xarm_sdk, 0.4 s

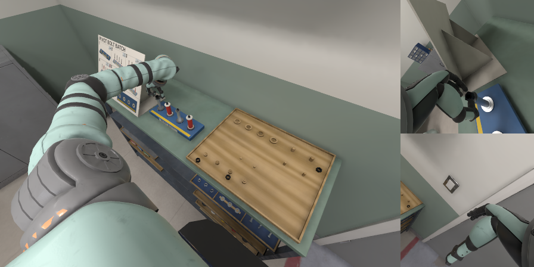R 405 -350 507, 0 0 -100, 100 0 0, 81, tips 13 -10 103, 18 89 104, 3 90 105. L 428 639 95, 0 0 -100, 31 -95 0, 13, tips 14 -21 91, 14 -57 92, 6 -37 62. Base. Head 40 47. Camera 98 52 582, 45 44 -77, 64 -76 -6
right.set_servo_cartesian([405.3, -350.5, 507.4, -179.8, 0.0, 90.0])
right.set_gripper_position(850)
right.move_thumb(12.6, -10.4, 103.3)
right.move_index(17.8, 89.0, 104.3)
right.move_middle(3.4, 89.6, 105.3)
left.set_servo_cartesian([427.6, 638.7, 95.2, 180.0, 0.1, 17.9])
left.set_gripper_position(138)
left.move_thumb(14.1, -21.3, 90.6)
left.move_index(14.2, -57.0, 91.6)
left.move_middle(5.7, -37.0, 61.8)
base.move(0.0, 0.0, 0.0)
head.move(40.2, 46.9)

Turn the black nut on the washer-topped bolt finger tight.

right.set_servo_cartesian([405.7, -350.5, 507.3, -179.8, -0.2, 90.0])
left.set_servo_cartesian([427.8, 638.7, 95.1, 180.0, 0.1, 17.9])
left.set_gripper_position(61)
left.move_thumb(15.1, -26.3, 90.6)
left.move_index(14.4, -50.7, 91.6)
left.move_middle(5.7, -36.7, 61.7)
base.move(0.0, -0.2, 0.0)
